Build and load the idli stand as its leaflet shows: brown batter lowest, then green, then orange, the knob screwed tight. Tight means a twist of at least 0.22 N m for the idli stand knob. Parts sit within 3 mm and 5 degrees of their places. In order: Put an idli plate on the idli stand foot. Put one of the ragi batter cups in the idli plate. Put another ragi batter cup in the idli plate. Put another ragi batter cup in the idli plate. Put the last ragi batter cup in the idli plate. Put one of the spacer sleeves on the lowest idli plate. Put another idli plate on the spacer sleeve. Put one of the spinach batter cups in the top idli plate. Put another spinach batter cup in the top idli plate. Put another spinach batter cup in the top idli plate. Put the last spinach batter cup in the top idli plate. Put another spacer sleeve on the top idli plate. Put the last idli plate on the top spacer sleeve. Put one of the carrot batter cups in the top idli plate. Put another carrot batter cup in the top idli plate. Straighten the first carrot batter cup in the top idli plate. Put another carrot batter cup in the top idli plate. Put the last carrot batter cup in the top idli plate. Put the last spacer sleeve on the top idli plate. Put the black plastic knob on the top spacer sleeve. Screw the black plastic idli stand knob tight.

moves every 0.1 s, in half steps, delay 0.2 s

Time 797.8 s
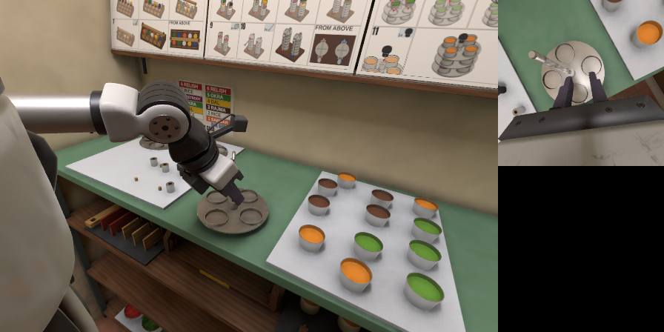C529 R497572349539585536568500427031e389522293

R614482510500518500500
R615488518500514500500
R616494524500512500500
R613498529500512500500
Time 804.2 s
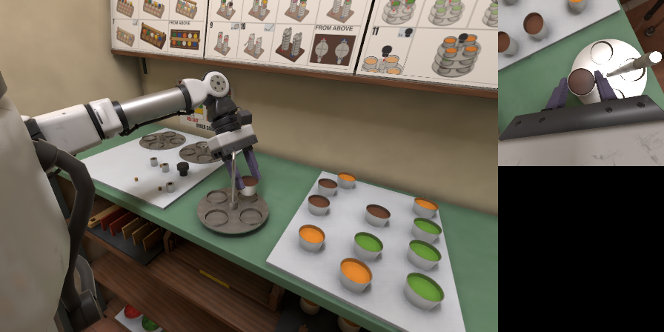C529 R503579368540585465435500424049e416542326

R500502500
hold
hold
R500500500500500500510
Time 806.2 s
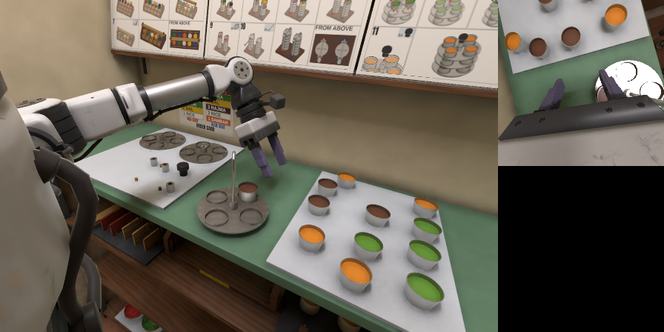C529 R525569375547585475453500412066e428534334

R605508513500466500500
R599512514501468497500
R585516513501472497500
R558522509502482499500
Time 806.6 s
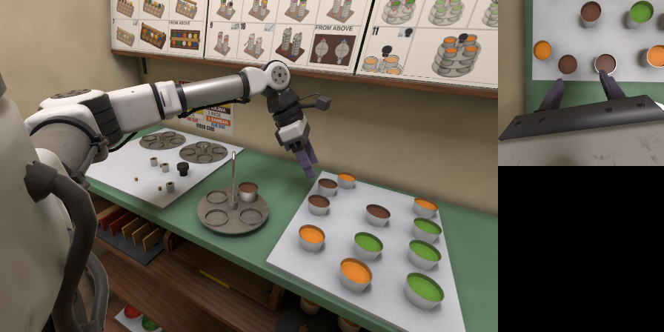C529 R547570378551585487476499403066e440532340

R531524507502490499500
R512518504
hold
R500502500500500500500
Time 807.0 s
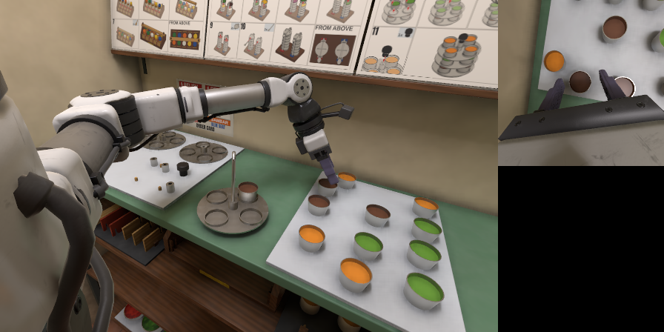C529 R556574379552585492485500401066e446532342

hold
R500500500
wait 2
R500508506500490500500
R501518513500482500500
R499532509500488500500
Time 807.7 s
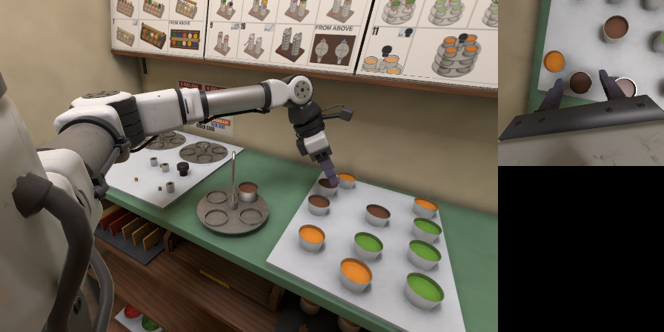C529 R556576380553585494488500401066e446533342

R499542503
R500532500
R500516500
hold
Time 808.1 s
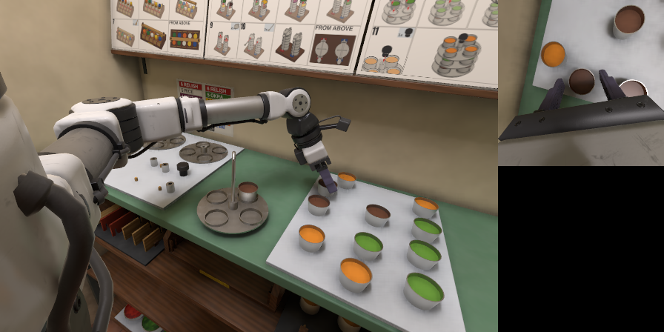C529 R556583381553585497493500400066e445536342

hold
R500500500500500500474
hold
hold
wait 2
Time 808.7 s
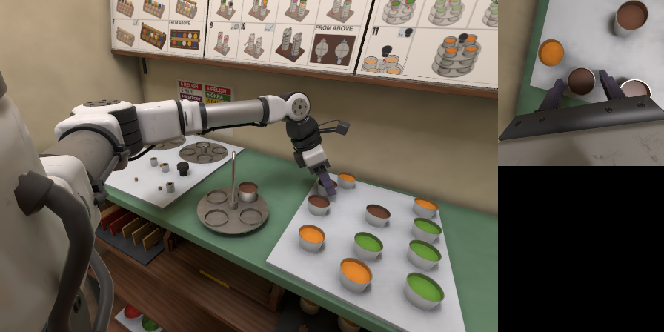C529 R556583381553585497493500400061e445536341

hold
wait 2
R498480501
R492460501
R468456502
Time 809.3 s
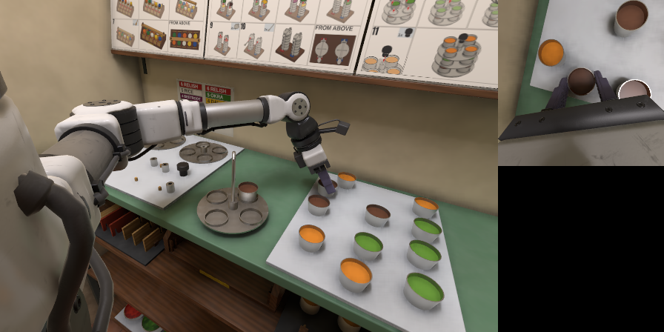C529 R556583381553585497493500400049e445536341

R440464501500502500500
R419468503500504500500
R406474504
R401478501498504501500
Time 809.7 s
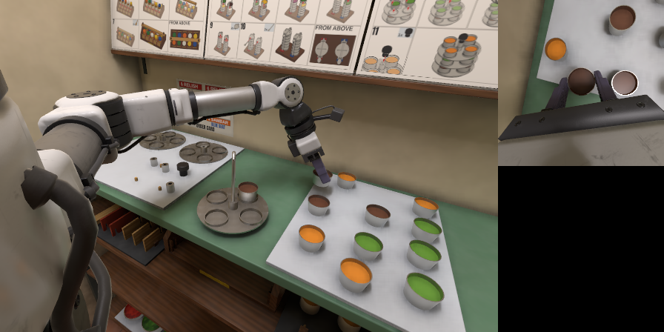C529 R549575381553585497493500400049e439533340

R399482500
R400486498500502500500
R400488493
R399492490
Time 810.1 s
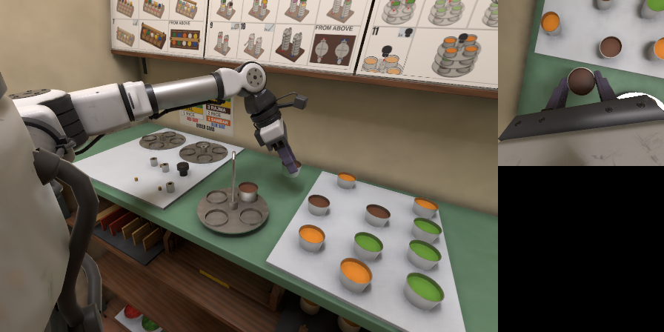C529 R528570382553585495491500400049e424532332

R400498482498498501500
R405506474498492501500
R410512465500490500500
R420520457500488500500
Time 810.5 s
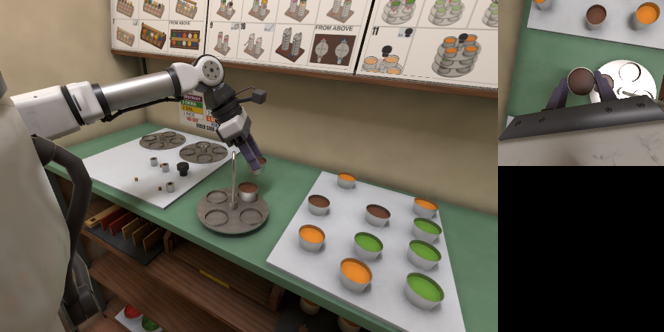C529 R506568379553585496491500400049e409533321

R432528454498488501500
R456532466498492501500
R479530480500496500500
R493518492500498500500
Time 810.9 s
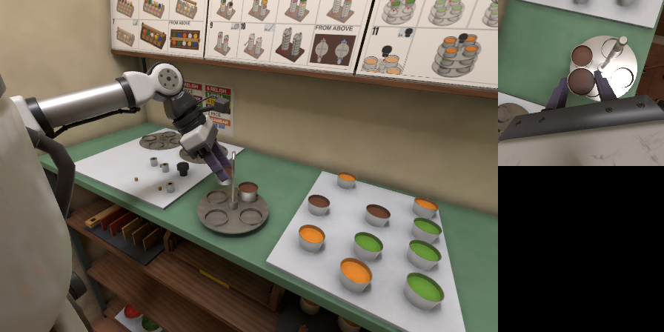C529 R487573369553585501501500400049e395538303

hold
hold
hold
hold
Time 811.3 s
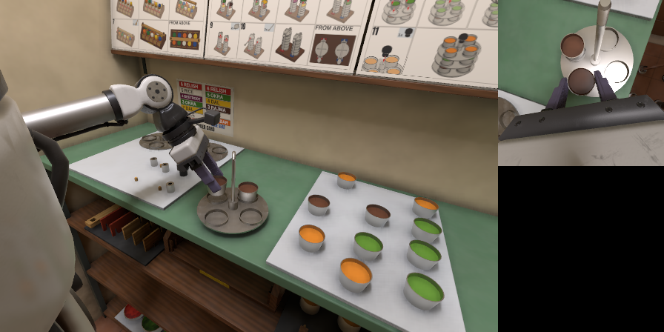C529 R485577367553585501502500400049e394540301

R501516497
R501528497
R500524500
R498512501
hold
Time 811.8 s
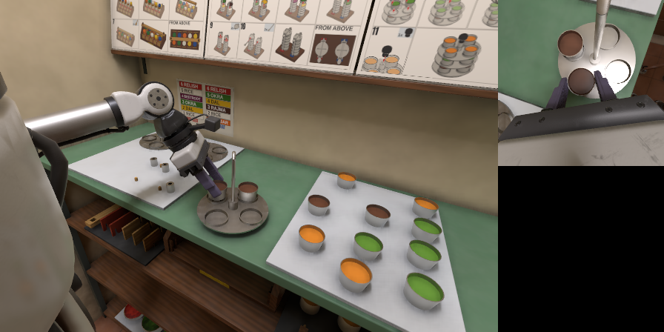C529 R485581367553585501502500400049e394542300

hold
R500500500500500500510
R500500500500500500509
hold
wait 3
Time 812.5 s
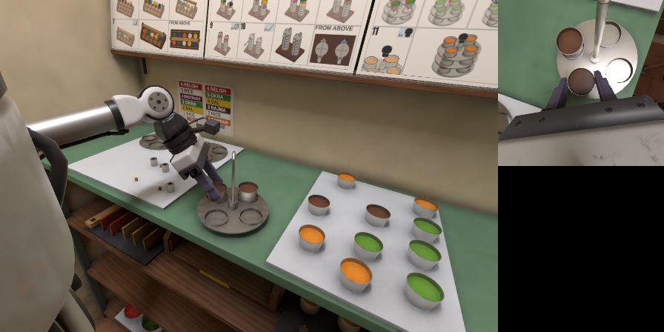C529 R485581367553585501502500400054e394542300

hold
hold
R501476497
R505454491500498500500
R523444478501492502500
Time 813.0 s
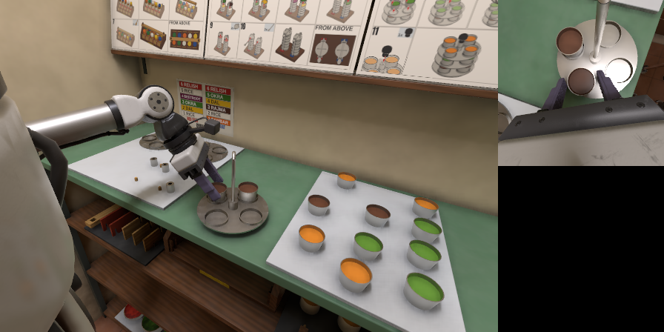C529 R485581367553585501502500400058e394542300

R544444465500484500500
R570448465500476500500
R593452473500470500509
R605460481499466498500
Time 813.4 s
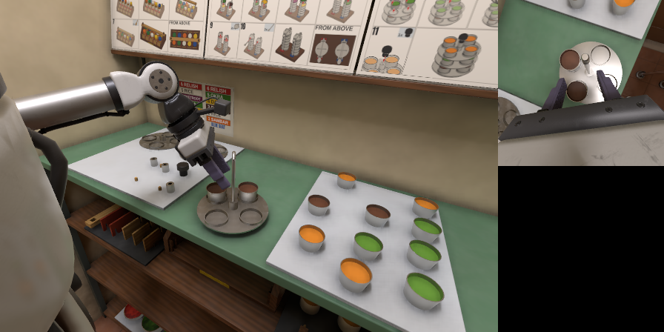C529 R494567361552585508514500401058e394532302

R609470486499464498500
R613482491499464498500e570442575
R615492492500464500500e584444580
R614502493500462500500e602446580
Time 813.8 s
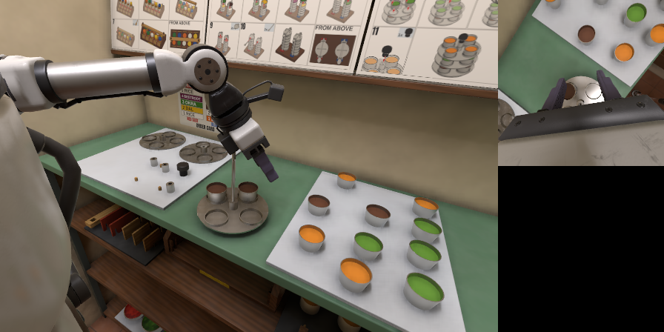C529 R518561358549585521539500408058e405518316

R614510494499462498500e615454576
R613516495499462498500e626468572
R611522496500462500500
R611526496500460500500
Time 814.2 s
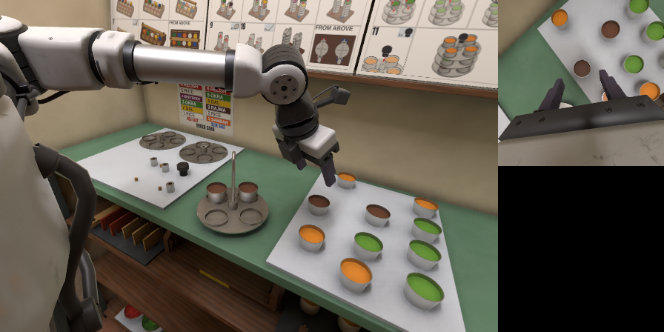C529 R543562356541585533563500422067e430508333

R609530497500462500500
R601534498502466499500
R585538498502470499500
R558538498500478500500
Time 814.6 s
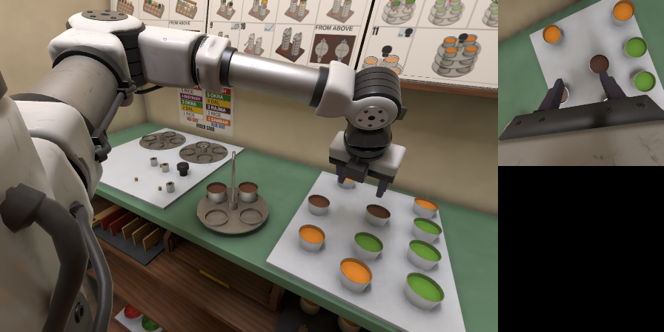C529 R567568356530585543582500443067e461507342

R532532500500488500500
R512520502500494500500
R503508501
hold
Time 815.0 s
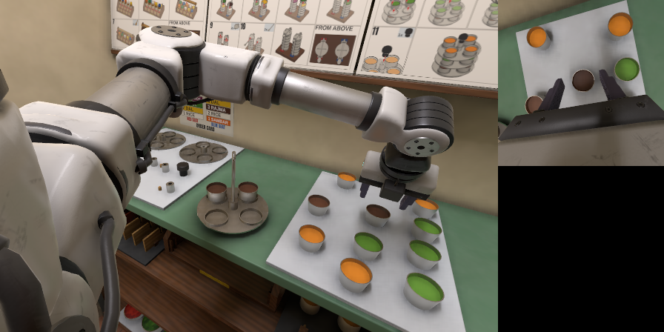C529 R576574355526585547588500452067e473510344

hold
hold
R501516502
R501530502
R501534502
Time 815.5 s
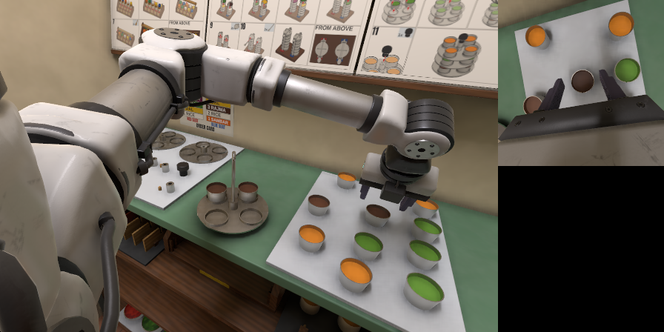C529 R576576355525585546588500452067e474512344

R500530500
R498522501
R500510500
R500504500
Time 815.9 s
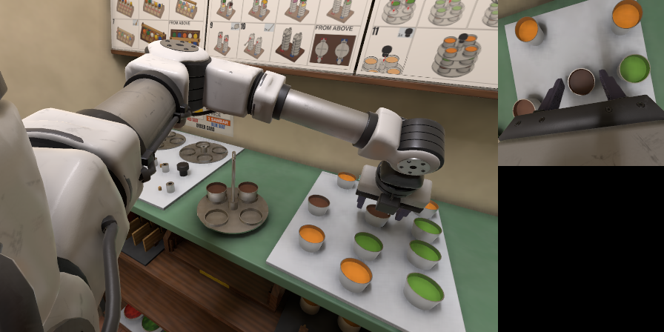C529 R576582356525585546588500452067e474514344

hold
hold
R500498500500500500474
hold
R500500500
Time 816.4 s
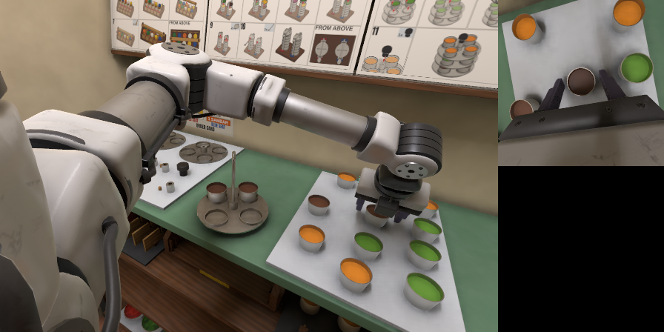C529 R576583356525585546588500452067e474515345

hold
hold
hold
hold
